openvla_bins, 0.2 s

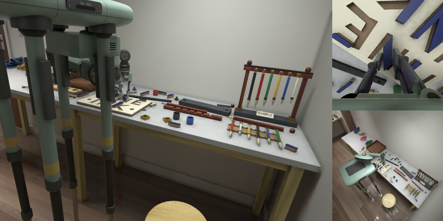R -265 -99 1302, -8 93 36, -95 5 -32, 27. Base. Camera 1243, 8 -93 -36

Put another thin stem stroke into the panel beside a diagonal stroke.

139 106 120 127 119 124 58 128 128 128
